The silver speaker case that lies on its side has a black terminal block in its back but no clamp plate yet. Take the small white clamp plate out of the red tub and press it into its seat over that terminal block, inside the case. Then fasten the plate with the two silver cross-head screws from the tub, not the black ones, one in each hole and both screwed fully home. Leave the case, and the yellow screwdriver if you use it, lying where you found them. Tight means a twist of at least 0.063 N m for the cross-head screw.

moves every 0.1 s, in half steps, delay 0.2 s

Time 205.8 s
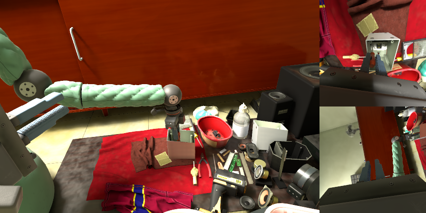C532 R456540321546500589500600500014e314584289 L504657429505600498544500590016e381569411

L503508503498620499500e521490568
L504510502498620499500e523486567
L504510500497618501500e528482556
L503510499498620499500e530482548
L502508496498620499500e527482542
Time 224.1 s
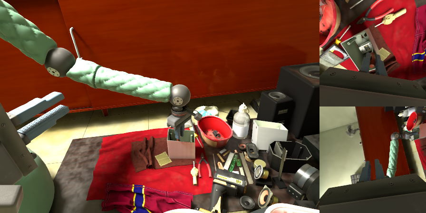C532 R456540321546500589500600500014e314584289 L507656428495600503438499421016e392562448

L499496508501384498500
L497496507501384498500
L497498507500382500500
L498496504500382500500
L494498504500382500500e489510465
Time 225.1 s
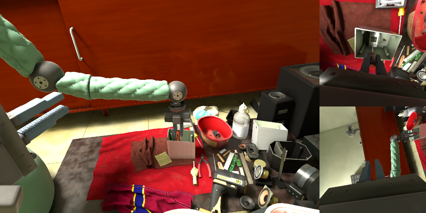C532 R456540321546500589500600500014e314584289 L506655431500600493600500495016e386568427

L494496498501388498500
L495496496501406498500
L495498496502432501500e502496470
L498498499502464501500
hold
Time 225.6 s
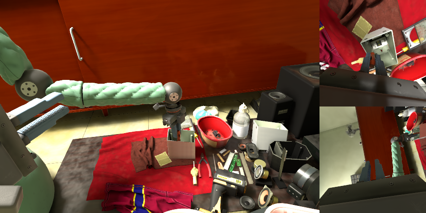C532 R456540321546500589500600500014e314584289 L505655430505600496561500579016e382569411

hold
hold
hold
L498500499500486500500
L496502498500470500500
L497502497500464500500
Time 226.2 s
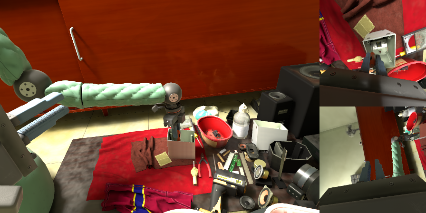C532 R456540321546500589500600500014e314584289 L504655430505600497553500585016e382569409

L498502499500468500500
L500502500500480500500
hold
L500500500
L500502500
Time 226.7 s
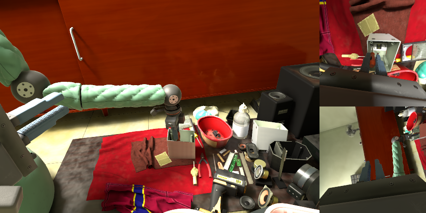C532 R456540321546500589500600500014e314584289 L504657429505600498529500596016e382568405

L500502500
L500502500
L500506500
L499508502500504500500
L499510502500524500500
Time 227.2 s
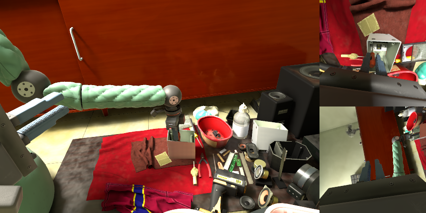C532 R456540321546500589500600500014e314584289 L504658429505600498529500596016e383568406

L499510502501548498500
L500510504499578497500
L502510505498602499500
L504510506498616499500
L505510504500618500500e516496568
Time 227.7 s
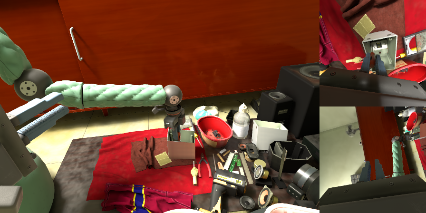C532 R456540321546500589500600500014e314584289 L505658430504600497558500581016e383568410

L504510502500614500500e520492565
L504510502498616499500
L503510499498618499500
L503510499499616497500
L502510496501616498500
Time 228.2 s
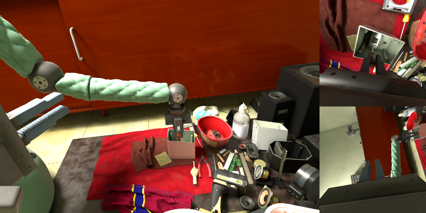C532 R456540321546500589500600500014e314584289 L506658430499600494599501490016e387567426

L502510496500616500500
L500510496500614500500
L498510495498616499500
L496510494499618497500
L495510496501614498500
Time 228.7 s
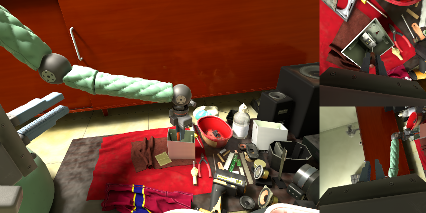C532 R456540321546500589500600500014e314584289 L508658429494600498541501409016e392563436

L495510496500616500500
L493510497500614500500
L493510497498618499500
L490510498499616497500
L489510500499616497500
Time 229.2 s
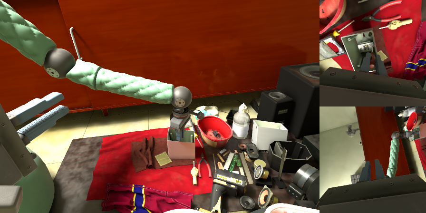C532 R456540321546500589500600500014e314584289 L508658427495600504440500420016e393561444

L489510500499616497500
L490510502500618500500
L489510504500614500500
L491510505498592499500
L492510503499568497500
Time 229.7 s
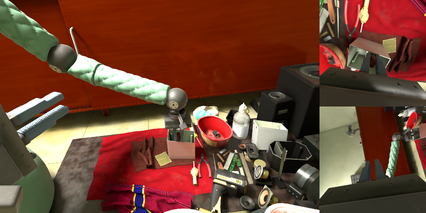C532 R456540321546500589500600500014e314584289 L506658427500600506401500513016e392560455

L494510504501538498500
L497510503
hold
hold
L497504501
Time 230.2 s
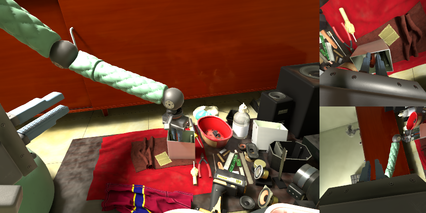C532 R456540321546500589500600500014e314584289 L505658427504600505420500560016e391558462

L497498501
L499492502
L499486502500498500500
L500484500500476500500
L503488499500450500500
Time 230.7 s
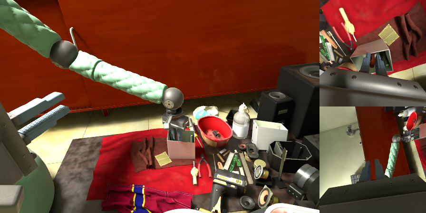C532 R456540321546501589500600500014e314584289 L505657427504600505420500560016e391558463

L503494497500418500500
L505496498500394500500
L505498498500384500500
L506498501500382500500
L506498502500384500500
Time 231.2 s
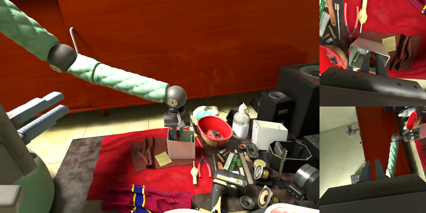C532 R456540321546501589500600500014e314584289 L506656427500600505400500496016e391560457

L507496503502382501500
L505496504502380501500
L504496506501384498500
L501498507501380498500
L499496506500382500500
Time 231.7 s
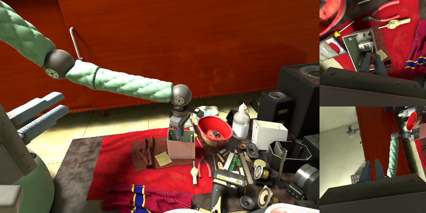C532 R456540321546500589500600500014e314584289 L508656428494600502458500409016e392562444

L498498506500382500500
L498498506500380500500
L495496507502382501500
L493496506502382501500
L492498503501382498500e486510461
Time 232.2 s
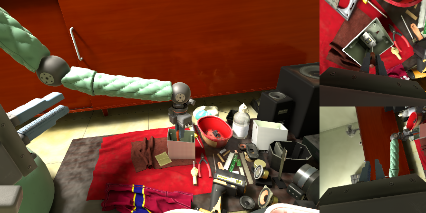C532 R456540321546500589500600500014e314584289 L507656429495600496561500421016e389565434

L493498501501380498500
L493496501500382500500
L492498499500380500500
L494498498502380501500
L495496496502388501500
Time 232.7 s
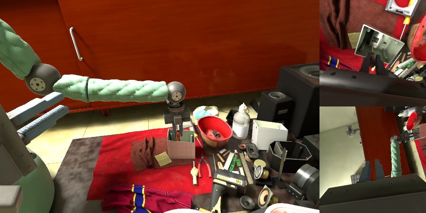C532 R456540321546500589500600500014e314584289 L505656430501600494598500519016e384568422

L495496496503408499500
L495498496501434498500
L498498499500464500500
hold
L500496500
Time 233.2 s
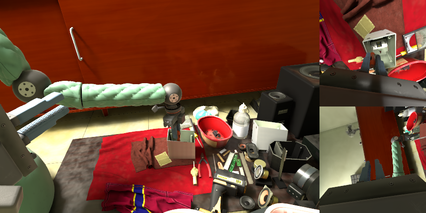C532 R456540321546500589500600500014e314584289 L504656429505600497552500586016e382568407

hold
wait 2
L500502500
L501506498
L500504500
L500502500
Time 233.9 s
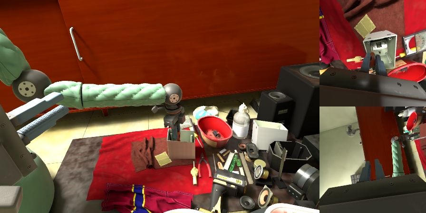C532 R456540321546500589500600500014e314584289 L504656429505600497550500586016e383568407

L500502500
L500502500
L499502502
L500504500
L500510500
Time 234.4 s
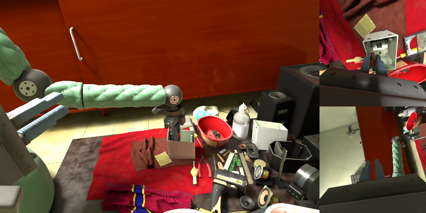C532 R456540321546500589500600500014e314584289 L504658429505600497550500586016e383568407

L499514502501502498500
L499514502499524497500e502504525
L498514504499550497500
L500514504499582497500
L503514503501606498500
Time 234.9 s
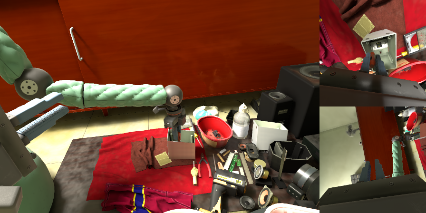C532 R456540321546500589500600500014e314584289 L505658430504600496560501580016e384567409

L503514503501616498500
L503514503499618497500
L502514501499620497500
L503514499501620498500
L503514497501618498500
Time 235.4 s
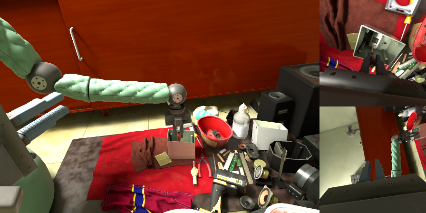C532 R456540321546500589500600500014e314584289 L506658430499600494600501495016e386567422

L502514496501620498500
L500514496499618497500
L500514496499618497500
L498514495499622497500
L496514494499622497500
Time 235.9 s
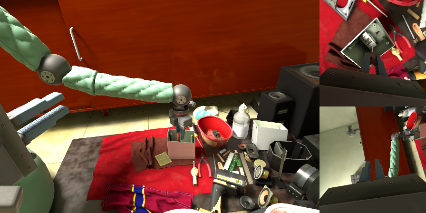C532 R456540321546500589500600500014e314584289 L508658429493600497542501409016e392564433

L493514495499618497500
L493514495499620497500
L492514494499620497500
L491514496499616497500
L490514498499596497500
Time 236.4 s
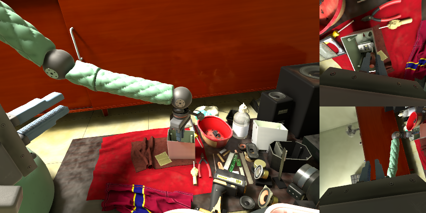C532 R456540321546500589500600500014e314584289 L508658427494600504439500421016e393562441

L491514501498570499500
L494514499498540499500
L496514500498516499500
hold
hold
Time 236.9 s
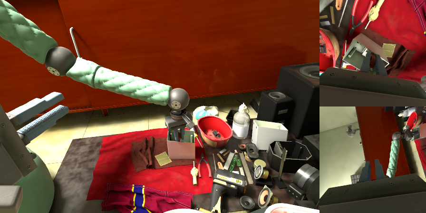C532 R456540321546500589500600500014e314584289 L507658427498600506404500473016e392561449

L494514499499516497500e501496507
L491514501499534497500e500498515
L491514501498556499500
L490514502498572499500
L490514502498578499500
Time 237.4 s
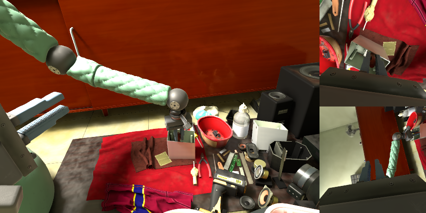C532 R456540321546500589500600500014e314584289 L506658427499600507400500491016e392561451

L490514502498576499500
L490514502498564499500
L492514503500548500500
L495514502500526500500
hold
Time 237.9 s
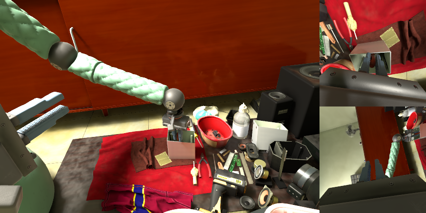C532 R456540321546500589500600500014e314584289 L505658427504600506414500551016e391559459

hold
L495514502498516499500
L492514503498532499500
L492514503500548500500
L494516504500562500500
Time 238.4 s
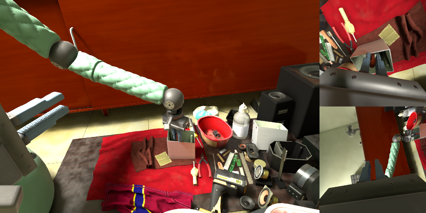C532 R456540321546500589500600500014e314584289 L505658427504600505422500563016e391558461

L493514506499570502500
L493514506500570500500
L493514506500570500500
L495514507500568500500
L496514505500556500500
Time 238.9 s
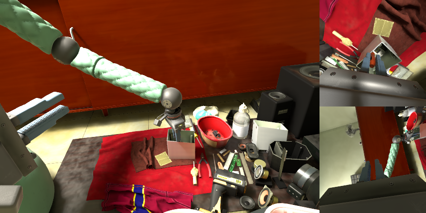C532 R456540321546500589500600500014e314584289 L504658428506600502468500595016e392555467

L496514505500540500500
L497514503500522500500
L495514502
hold
hold
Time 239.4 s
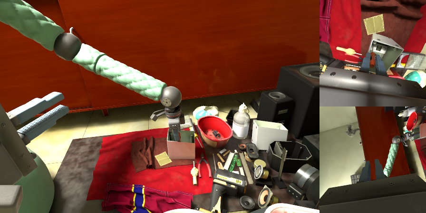C532 R456540321546500589500600500014e314584289 L504658428506600499504500600016e394553471

hold
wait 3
L495516502500512500500
L497516503500524500500
L497516503500530500500
L497516503502528501500
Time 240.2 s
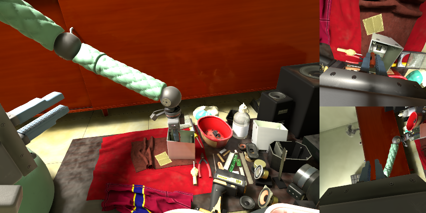C532 R456540321546500589500600500014e314584289 L504658429506600499510501600016e394552472

L495516502500518500500
L496516500500508500500
hold
L496516500
hold
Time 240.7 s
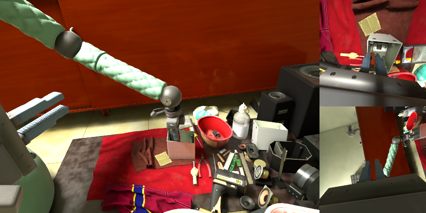C532 R456540321546500589500600500014e314584289 L504658429506600498525501597016e395551473

L496514500
L496506500
L497498501
L498488499
L500478500500498500500
L503474499500484500500
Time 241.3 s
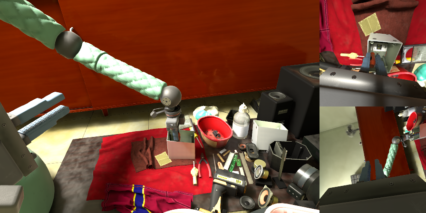C532 R456540321546501589500600499014e314584289 L504658429506600498525500597016e394551473

L501478498500466500500
L501480494501438503500
L500480496501412503500
L502478496502398501500
L501480498500396500500
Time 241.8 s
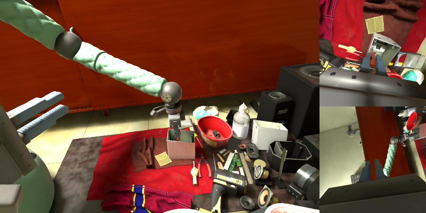C532 R456540321546501589500600499014e314584289 L505653428505600500491501600016e393552474

L502478494501396498500
L502478496503402499500e490524458
L500472496503428499500
L499460497501452498500
L497444501500470496500
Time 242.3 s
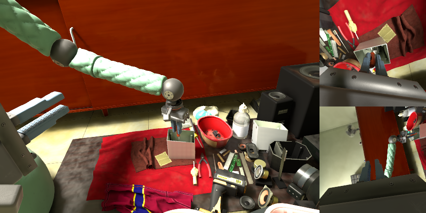C532 R456540321546501589500600500014e314584289 L505647427503600504416500554016e390557467

L499430497501478494500
L499430491501482494500
L501438477498486495500
L510464446493494497500
L519490415487504499500
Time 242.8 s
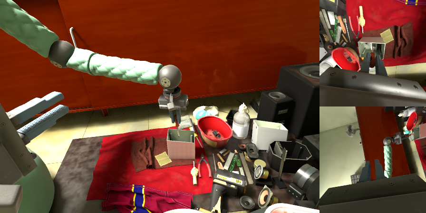C532 R456540321546500589500600500014e314584289 L505632426506600506405504531016e386559469

L525504397482508501500
L525504396478510501500
L526504394476510500500
L524504395477510499500
L524504395477510499500
